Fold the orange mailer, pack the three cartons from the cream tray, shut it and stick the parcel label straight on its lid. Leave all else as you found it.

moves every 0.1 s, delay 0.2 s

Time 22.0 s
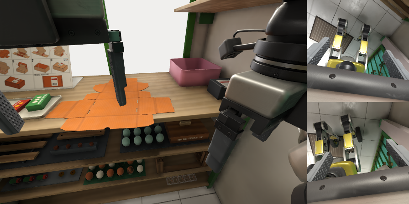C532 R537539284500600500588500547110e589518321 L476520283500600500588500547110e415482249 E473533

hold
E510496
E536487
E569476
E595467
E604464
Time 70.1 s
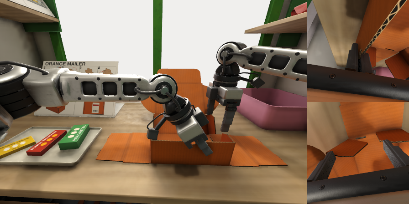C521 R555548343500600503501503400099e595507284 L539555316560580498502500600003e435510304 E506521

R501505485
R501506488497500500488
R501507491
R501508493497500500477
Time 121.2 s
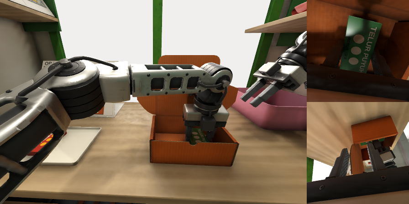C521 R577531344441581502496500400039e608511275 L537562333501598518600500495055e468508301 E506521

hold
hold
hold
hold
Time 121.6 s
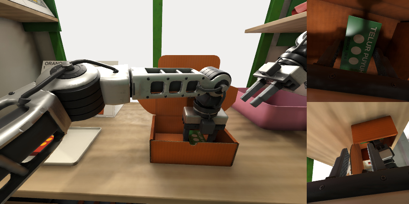C521 R578531344441581502496499400039e608511275 L537563333501598518600500496068e468509302 E506521

hold
L500482500
L499464500
L496450499
L490447500
L471460502
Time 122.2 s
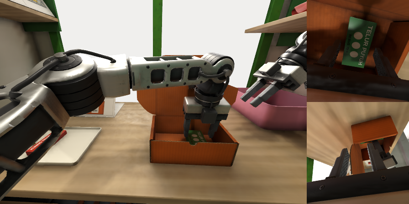C521 R578531344441581502496500400039e608511275 L537553333501598518600500495068e468506300 E506521

L451478503
L440491504
L438498504
L438501504499499501500e442500497
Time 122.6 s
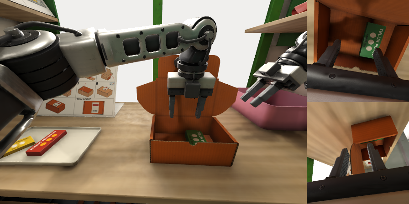C521 R577531344441581502496499400039e608511275 L522538334502598518600499495068e458498299 E506521

L437501503e444501492
L437501503
L437502504500499500497
L438504503
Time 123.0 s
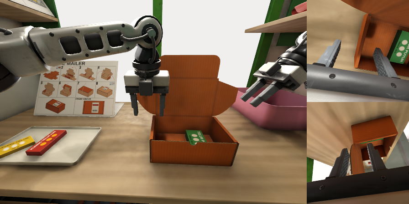C521 R578530344441581502496499400039e608511275 L494537335501598518600499496068e432498298 E506521

L438505501
L438507501499499501500e457513478
L439508501e460513475
L439509500
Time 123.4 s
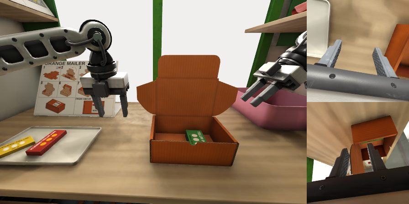C521 R578530344441581502496499400039e608511275 L466539336501598518600499497065e409504290 E506521

L439509500500499501497
L439509500
L439509500
L440514500
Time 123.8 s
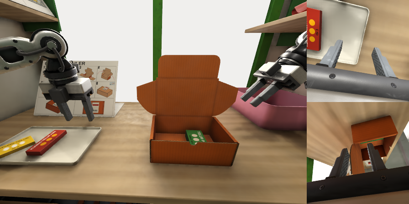C521 R578530344441581502496499400039e608511275 L439543335501598518600500498062e392511279 E506521

L446520501
L462523501
L479522501
L491513500
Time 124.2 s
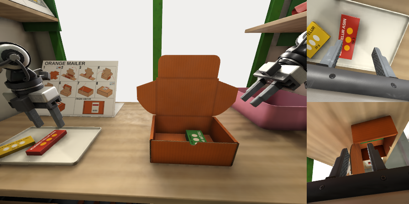C521 R578530344441581502496500400039e608511275 L413551335501598517600499498062e381522266 E506521

L498504500
hold
hold
hold
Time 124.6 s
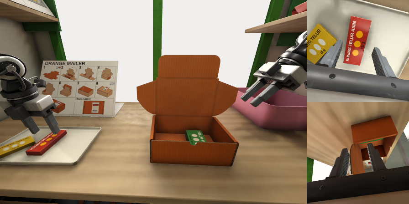C521 R578530344441581502496500400039e608511275 L411555335500598517600500498062e380523264 E506521

hold
L500506500500499500500
L500513501500498500500
L499519501
L499520500500499500500e498502496
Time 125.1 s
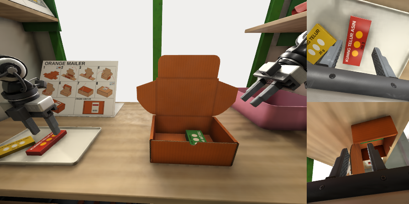C521 R577530344441581502496500400039e608511275 L411557335500598517600500500062e380524264 E506521

L500517500
L501511500
L500506500
L500502500500500500460
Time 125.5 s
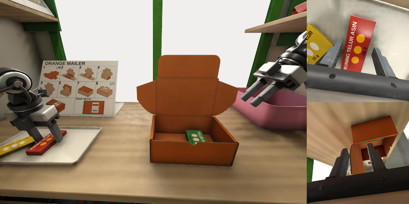C521 R578530344441581502496499400039e608511275 L411564335500598517600500501062e379525263 E506521

L500500500500500500460
L500500500500500500460
L500500500500500500490
L500497500500500500490
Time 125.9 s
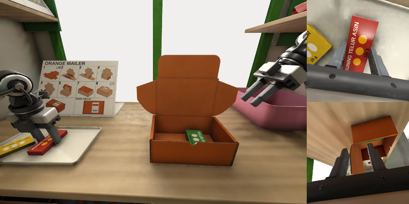C521 R577530344441581502496500400039e608511275 L411565335500598517600500501044e379525263 E506521

L504483500500500500490
L513468500
L532467500
L551474500
L561480500500501500500e522478528
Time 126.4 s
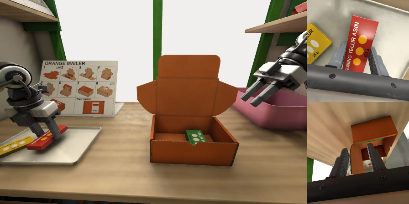C521 R577530344441581502496500400039e608511275 L413558335500598518600500501044e380523265 E506521

L563483500e526478529
L564484500500501499500e531478530
L564485501500502499500e535478529
L563484501
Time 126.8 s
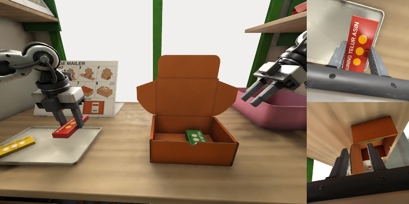C521 R577530344441581502496500400039e608511275 L442548336500598518600500500044e393512280 E506521

L563485500500501500500
L564490499500502500500
L564494498e548485520
L564497497e551487516
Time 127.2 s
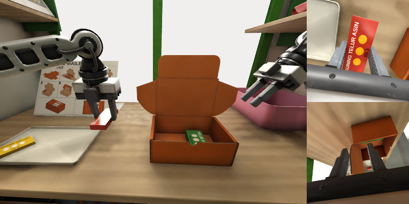C521 R577530344441581502496500400039e608511275 L466542336500599517600500498044e407505290 E506521

L565500497e553492514
L565503497e556495511
L562505497e555497507
L548508497
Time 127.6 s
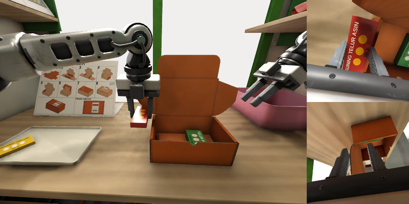C521 R578530344441581502496499400039e608511275 L495540336500599517600500497044e430500298 E506521

L532510499
L515506500
hold
hold
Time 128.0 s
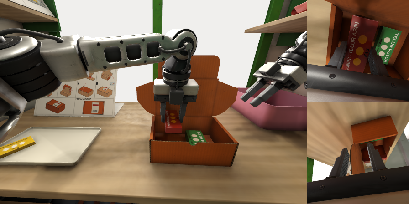C521 R577531344441581502496500400039e608511275 L517544335500599517600500497044e450500301 E506521

L499500501500501500500
hold
hold
L500512500
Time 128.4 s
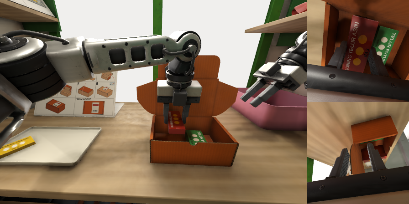C521 R577531344441581502496500400039e608511275 L518544335501598517600500496044e450500301 E506521

L500525500
L500530500
L500529500
L500529500
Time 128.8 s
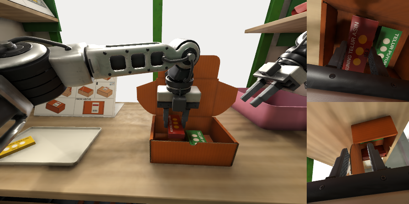C521 R577531344441581502496499400039e608511275 L518549335501598517600500496044e450503302 E506521

L500527500
L500520500
L499512500
L500505499
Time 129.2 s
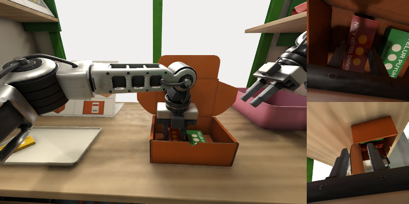C521 R577531344441581502496499400039e608511275 L518562335501598517600500496044e448508304 E506521

L500502500500500500512
hold
L500500500
hold
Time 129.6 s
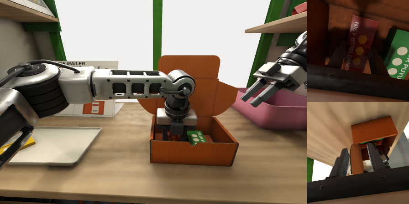C521 R577531344441581502496500400039e608511275 L518565335501598518600500496055e448510305 E506521

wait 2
L500483500
L500465500
L499452500e503477490
L495447500
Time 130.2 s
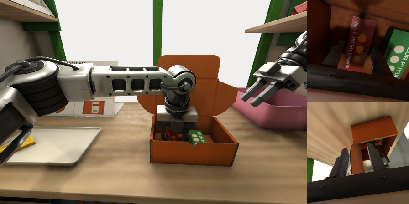C521 R577531344441581502496499400039e608511275 L518560335501598517600500496056e448508304 E506521

L479454501
L461468502500498500500
L448484503500488500500
L443495503500477500500
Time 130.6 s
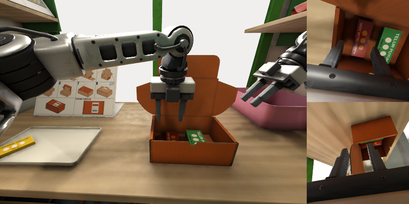C521 R577530344441581502496499400039e608511275 L511540335501598518600500496056e446499300 E506521

L441500503500467500500
L440502502499460500504e462497486
L441503501499458500500e465497484
L441504499500458501504
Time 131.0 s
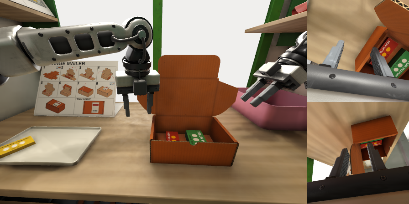C521 R578530344441581502496499400039e608511275 L486537336494598517594499535058e428498296 E506521

L441505497500457501500
L441506496500457500504
L441507495499457500500
L441507495499457500504e470508481
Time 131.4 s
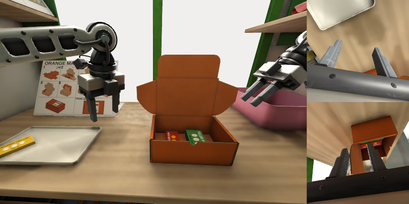C521 R577530344441581502496499400039e608510275 L457540335485599508545499589068e408499287 E506521

L441506496500458500500e472508480
L441507496500458501504e474511481
L441507495500457501500e477512482
L442507495500457500500e479513482
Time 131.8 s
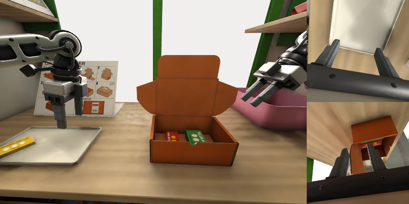C521 R577530344441581502496500400039e608511275 L434542332484599498490500599076e398502280 E506521

L442506496500458500500e482513483
L441508496499460501500e484514484
L443513496500472501500e485514486
L449519497500485501500
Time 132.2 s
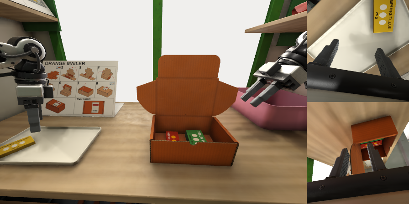C521 R578530344441581502496499400039e608511275 L408545330488599488431501573076e389508272 E506521

L464522499500494501500
L480521500
L492513501
hold
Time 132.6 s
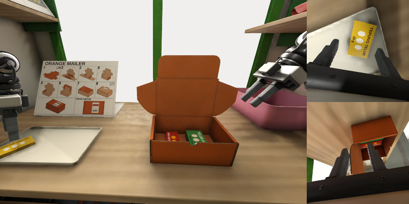C521 R577531344441581502496500400039e608511275 L388554328491598485417500556076e384514267 E506521

hold
hold
hold
L500505499
L500512498
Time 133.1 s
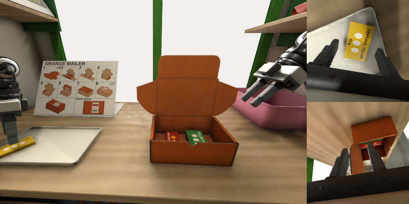C521 R578531344441581502496499400039e608511275 L387556329490598486417500556076e383516266 E506521

L499517498
L499518499
L500515499500499499500
L500510500
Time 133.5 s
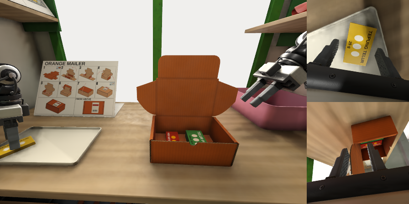C521 R578531344441581502496499400039e608511275 L387562328490598486417500556076e382518265 E506521

L500505500
L500502500501500500460
L500500500500500500460
L500499500500500500460
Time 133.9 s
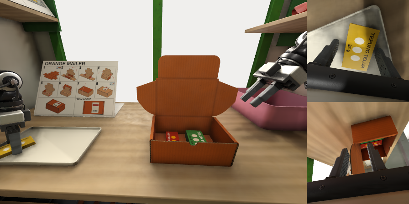C521 R577531344441581502496500400039e608511275 L387566328491599486417500556075e381520265 E506521

L500500500500500500490
L501497500500500500490
L503485500500500500490
L508473501
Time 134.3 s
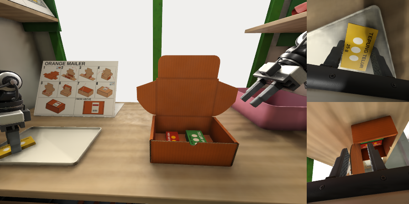C521 R577531344441581502496500400039e608511275 L387565328491599486417500556053e381520265 E506521

L525471502e508485507
L542477503500502500500e512482512
L551484504500513500500
L554488505500525500500
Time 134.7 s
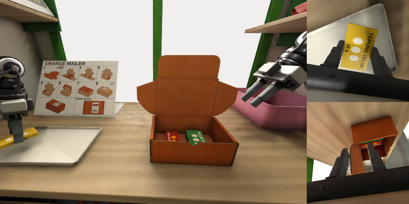C521 R578530344441581502496499400039e608511275 L395555329491599486417500556053e383516267 E506521

L554490505500534500500
L554490504500540500500
L554491504500543500500e520485517
L554491504500543500500e522484517
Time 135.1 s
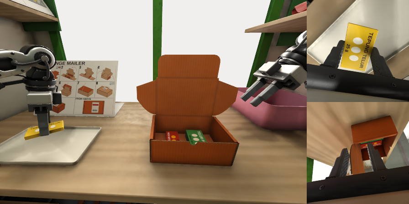C521 R577530344441581502496499400039e608510275 L419549331485598491447499585053e390509274 E506521

L554490505500542499500e524486517
L554490505500542499500
L554490505500543500500
L554490504500543500500
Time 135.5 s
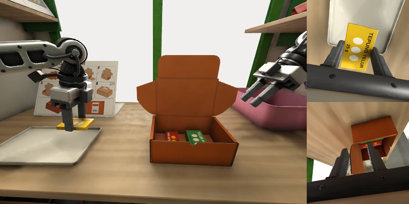C521 R578530344441581502496499400039e608511275 L442545333483598502510500600053e399503282 E506521

L553491504500542500500
L554492503500542500500e531493515
L555494502500543500500e531494513
L555497500500543499500e530498513
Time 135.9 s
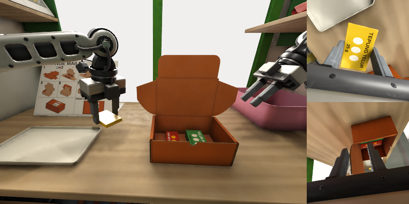C521 R577530344441581502496499400039e608511275 L466541335487598512569500573053e412499290 E506521

L554499498500543499500
L554500497500540500500
L555501497500528500500
L555501497500514500500
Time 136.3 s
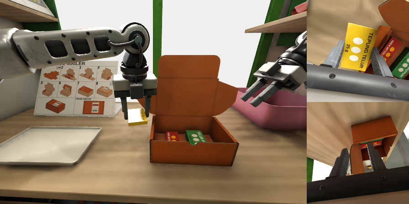C521 R577530344441581502496500400039e608511275 L491540335497598517599500516053e426498296 E506521

L555500497
L555500497
L554503497501500499500
L552505497
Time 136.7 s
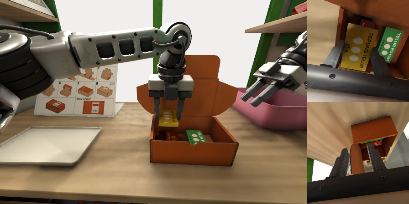C521 R577530344441581502496500400039e608511275 L515540335500599517600500496053e446499300 E506521

L541507498
L527508499
L512506500
L503502500500500500500
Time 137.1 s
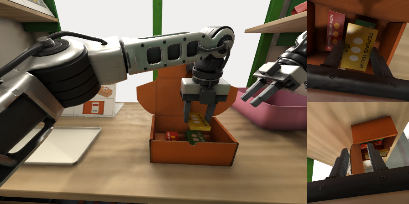C521 R577530344441581502496500400039e608511275 L535543334501598517600500496053e467501298 E506521

hold
hold
L500511500e497501501
L500523500
L499528501
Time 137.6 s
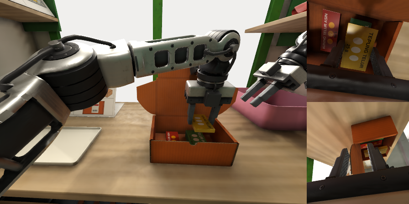C521 R577530344441581502496500400039e608511275 L537544334501598518600500496053e471502298 E506521

L499527501
L500520500
L500512500
L500506500
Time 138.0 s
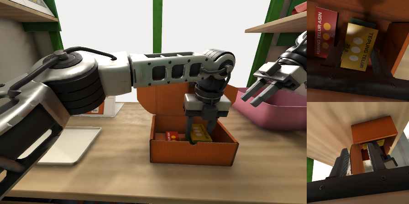C521 R578530344441581502496499400039e608511275 L537555334501598518600500496053e469506300 E506521

L500502500500500500513
hold
hold
hold
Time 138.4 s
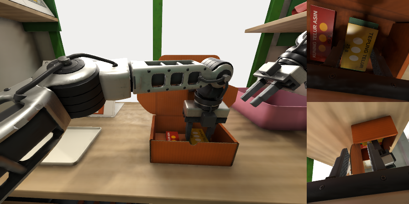C521 R577530344441581502496500400039e608511275 L537558334501598518600500496055e469507301 E506521

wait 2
E492500
E468500
E436500
E410500
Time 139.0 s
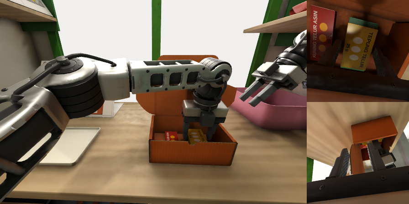C521 R575530345441581501498500400039e607511277 L535558334501598518600500498066e467507300 E505521

E402500
E415500
E446500
hold
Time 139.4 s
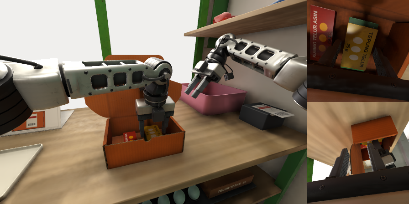C521 R528530364445581480534499406039e583511311 L495558339494598517594500534066e444507283 E484521

hold
hold
hold
hold
